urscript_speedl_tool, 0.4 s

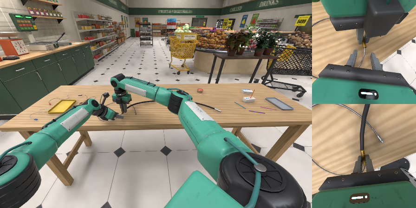R -213 479 659, 1 100 0, 96 0 -28, 11. L -236 488 614, 45 69 57, 78 0 -62, 42. Camera 526, 0 54 84, 100 0 0

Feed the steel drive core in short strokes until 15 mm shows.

speedl(in_tool([0.000, 0.000, 0.000, 0.00, 0.00, 0.00]), a=5) # right
rq_move(254) # right
speedl(in_tool([-0.059, -0.023, -0.035, -0.04, 0.13, 0.04]), a=5) # left
rq_move(158) # left
